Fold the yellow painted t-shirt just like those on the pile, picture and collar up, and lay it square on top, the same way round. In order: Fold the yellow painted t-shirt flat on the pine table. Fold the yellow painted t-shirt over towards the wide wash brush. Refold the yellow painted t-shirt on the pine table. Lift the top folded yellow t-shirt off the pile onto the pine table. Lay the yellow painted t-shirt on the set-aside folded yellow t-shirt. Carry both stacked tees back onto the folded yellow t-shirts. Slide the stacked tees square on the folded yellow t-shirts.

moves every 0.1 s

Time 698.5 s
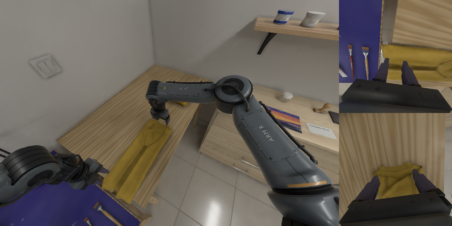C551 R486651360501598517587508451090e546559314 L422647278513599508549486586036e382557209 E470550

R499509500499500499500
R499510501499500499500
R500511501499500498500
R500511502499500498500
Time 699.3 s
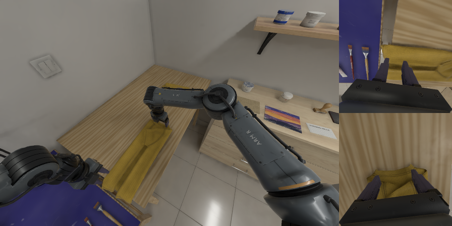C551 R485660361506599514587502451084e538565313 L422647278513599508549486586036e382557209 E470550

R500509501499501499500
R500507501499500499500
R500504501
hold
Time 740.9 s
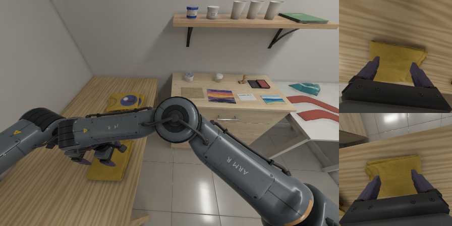C551 R432642300500600504493504400084e503554288 L402642303500600504507496600084e396553229 E470550

R500506497 L500505497
R499512493 L499511493
R499515490 L499515490
R499516488 L499517489
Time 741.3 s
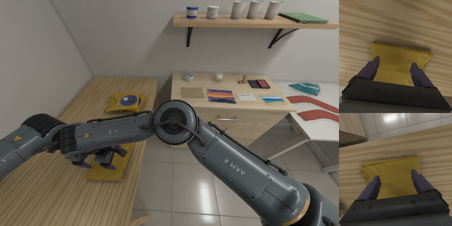C551 R432647297500600504492504400084e502557288 L402647299500600504507496600084e394555227 E470550

R499517489 L499517489
R500517489 L499516489
R500515491 L499515490
R499512492 L500513492
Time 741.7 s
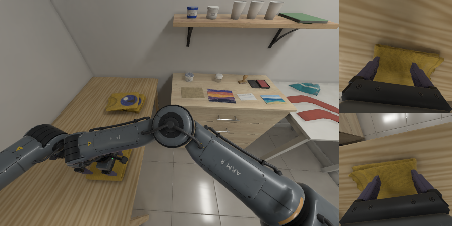C551 R431654293500600504493504400084e501561288 L402654295500600504507496600084e391559224 E470550

R500507496 L499507496
R500502499 L500502499
hold
hold
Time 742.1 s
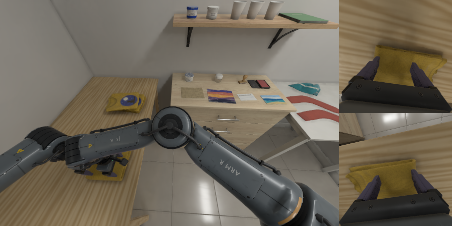C551 R431655292500600504493504400084e501562287 L402655294500600504507496600084e390560223 E470550

hold
R502500502500501500500 L502500503500501500500 B500500503
R505500505500502500500 L505500507500502500500 B500500507
R508500508500502500500 L508500510500503500500 B500500512
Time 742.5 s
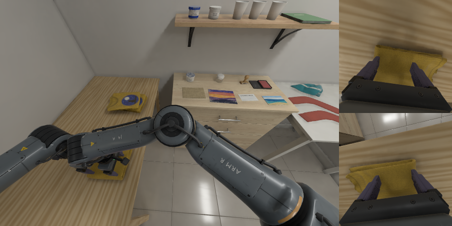C551 R433655293500600504491504400084e503562289 L403655296500600504509496599084e391560226 E470550

R510500509500503500500 L510500512500503500500 B500500516
R511500510500504500500 L512500513500503500500 B499500518
R512500510500503500500 L512500513500503500500 B499500518
R512500509500503500500 L512500512500503500500 B500500516
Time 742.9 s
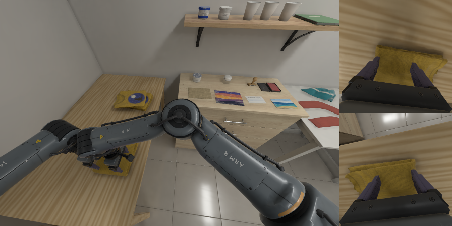C551 R438655297500600504486504401084e507562293 L408655302500600503514497599084e396561231 E470550

R510500508500503500500 L510500511500503500500 B500500514
R507500506 L507499508 B500500510
R503500502500501500500 L503500503 B500500505
hold
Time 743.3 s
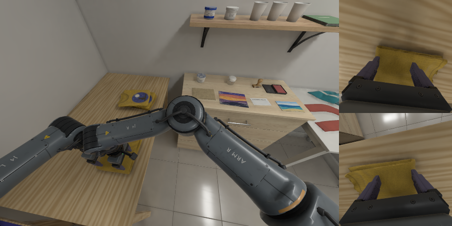C551 R440655299500600504483504402084e510561296 L411655304500600503516497599084e399561234 E470550

hold
hold
R500503500 L500503500
R500507500 L500507500
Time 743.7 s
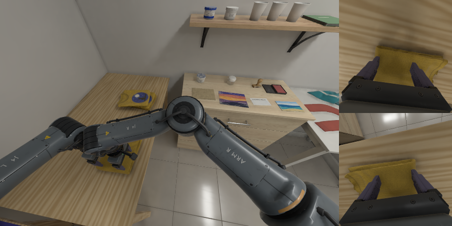C551 R440656299500600504483504402084e510562296 L411656304500600504516496599084e399561233 E470550

R501509500 L501509500
R501510501 L501510501
R501510501 L501510501
R500510500 L500510501500501500500
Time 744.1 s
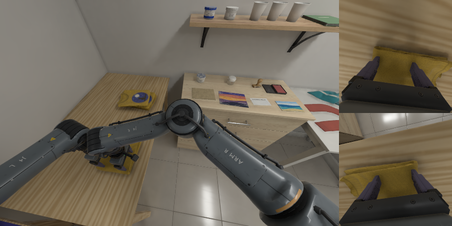C551 R441660300501600504483504401084e509564296 L411660305500600503516497599084e399564234 E470550

R500509500 L500509501
R500507500 L500507500
R500504501 L500504500
hold
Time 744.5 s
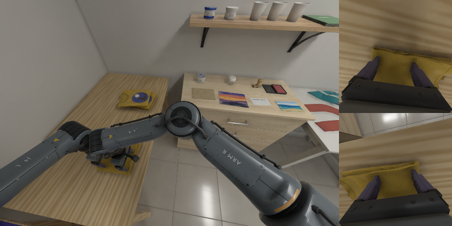C551 R441663300500600504483504401084e509566296 L411663305500600503517497598084e400566235 E470550

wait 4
L500501499
hold
hold
L500501500
hold
hold
hold
R500502499 L500502500
L500503500
R501503500 L500503499
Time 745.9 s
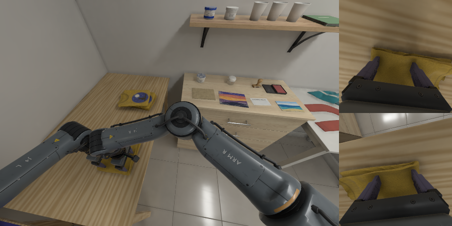C551 R441663300500600504483504401084e509567296 L411664305500600503517497598084e400566235 E470550

L500503499
L500503499
hold
hold
R500502499 L500503499
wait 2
R501502500
hold
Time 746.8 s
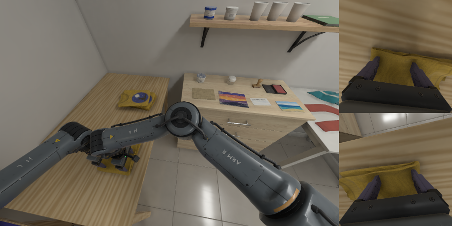C551 R441664300500600504483504401084e509567296 L411664305500600503517497598084e400566235 E470550

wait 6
R500503499
L500503499
R501502497 L499503497
R500502495 L499503494
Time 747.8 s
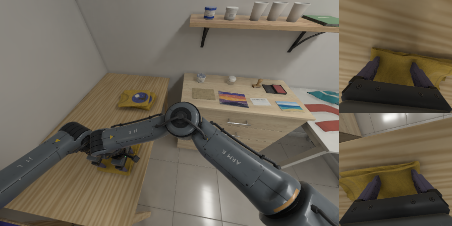C551 R441664300500600504483504401084e509567296 L411664305500600503517497598084e400566235 E470550

R499503492 L499503491
R499503488 L498503488
R499503487 L498503487
R499503487 L499504487
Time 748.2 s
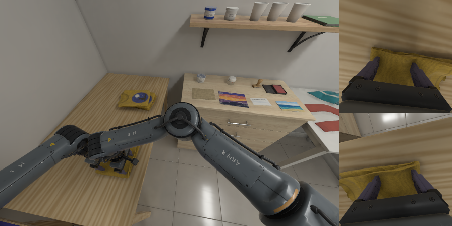C551 R440664296500600504483504402084e508567295 L410664301500600503517497598084e397566232 E470550

R499503486 L499503487
R500503485 L499503486
R499504485 L499504485
R499504485 L499503485
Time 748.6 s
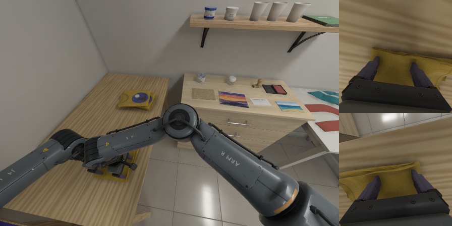C551 R439664292500600504483504402084e507568294 L410664296500600504517496598084e393566228 E470550

R499503485 L499503485
R499503484 L499504485
R499504485 L499504485
R499504486 L498503486
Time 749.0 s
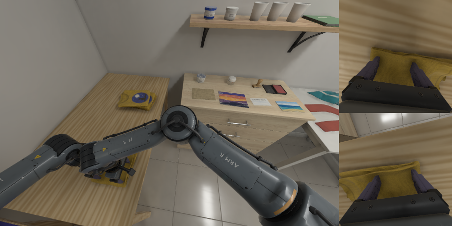C551 R438664286500600504483504402084e506568293 L409664291500600504517496598084e390565224 E470550

R500503486 L499503487
R500503487 L499504487
R500504488 L499504488
R500504489 L500503489
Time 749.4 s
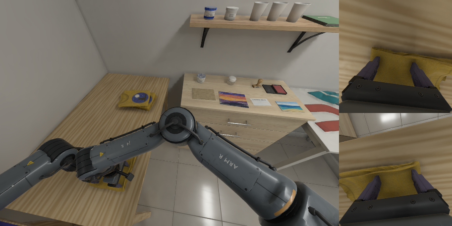C551 R438664282500600504483504402084e505568292 L408664287500600504517496598084e387565220 E470550

R500503491 L500503491
L500504494
hold
hold
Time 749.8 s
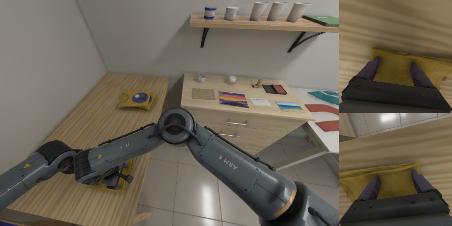C551 R437664281500600504483504402084e504569291 L408664286500600504517496598084e387565219 E470550

hold
R502503498 L502503499 B500500502
R504503500500501500500 L504503502500501500500 B500500505
R507503502500502500500 L506504504500502500500 B500500509
R508504504500502499500 L508504506500503500500 B500500512
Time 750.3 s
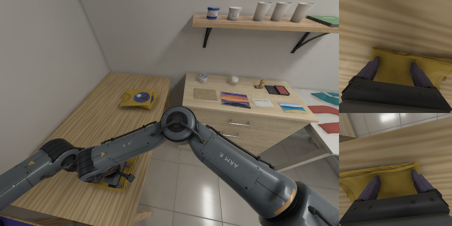C551 R439664282500600504481504402084e506568293 L410664288500600504519496598084e388565221 E470550

R510504506500503499500 L510503509500503500500 B499500514
R511503507500503500500 L511503510500503500500 B499500516
R513503508500504500500 L513504511500504499500 B500500519
R514504509500504500500 L515504513500505499500 B500500520
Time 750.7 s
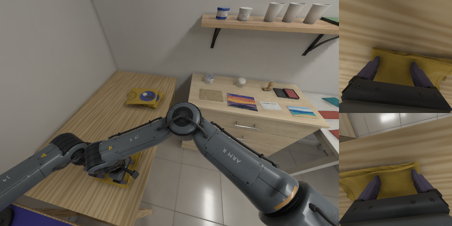C551 R444664286500600504476504403084e510569297 L415664293501600503524496597084e392566227 E470550

R514504509500504499500 L515503514500504500500 B499500521
R515503509500504499500 L516503514500504500500 B499500522
R516503509500504500500 L516504513500505500500 B500500522
R515503509500504500500 L516503512500505500500 B500500521
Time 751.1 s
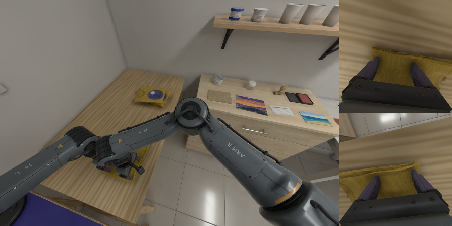C551 R450664291501600504469504405084e516569301 L422664300501600503531496595084e398566234 E470550

R514504508500504500500 L515503511500504500500 B500500519
R513504507500504500500e511498508 L514504510500504500500 B499500518
R512503506500504499500 L513503509500503500500 B499500516
R511503504500503499500 L511504507500503500500 B500500514
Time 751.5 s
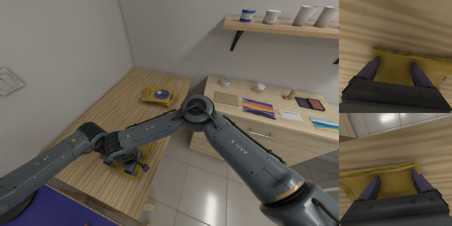C551 R455665295501600503464504407084e521569305 L427665305501600503536496593084e403567239 E470550

R509504503 L509504505 B500500511
R506503502500501500500 L506503503500502500500 B500500508
R504503499 L504503500 B500500505
hold
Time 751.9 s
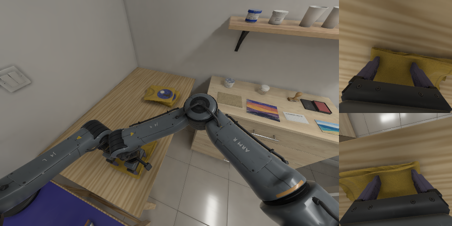C551 R457665296501600503463504407084e523569306 L430665307501600503538496593084e406568240 E470550

hold
R500501498 L500501498
hold
R500503499 L500503499
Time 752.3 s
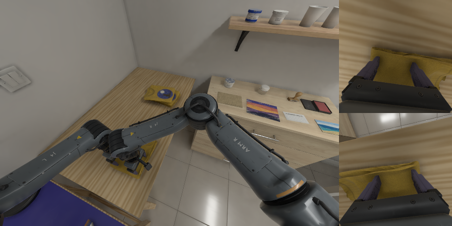C551 R457665296501600503463504407084e523569306 L430665307501600503538496593084e406567241 E470550

hold
hold
R500503496 L500502496
R498503493 L498502493
